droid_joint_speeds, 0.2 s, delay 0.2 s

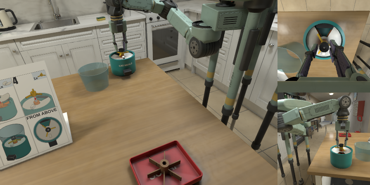R joints 72 109 -70 105 -66 103 110, 653 -115 145, 0 0 -100, -94 -33 0, 37. Torso joints 597. Base. Camera 536 840 481, 3 -83 -56, -100 1 -7

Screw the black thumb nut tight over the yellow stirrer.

[0.01, 0.00, 0.00, 0.03, -0.02, 0.00, -2.07, 0.69, 0.006, 0.000, 0.000, 0.00]
